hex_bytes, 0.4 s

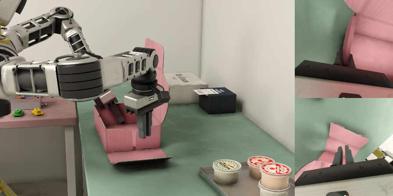R -6 422 1199, 1 99 13, -65 10 -75, 10. L -94 493 1551, 47 87 11, 24 0 -97, 9. Base. Camera 519, 0 26 97, 100 0 0

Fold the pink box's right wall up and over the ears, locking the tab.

A2395C8C788575C460FF5800800800800800800FFF800800800
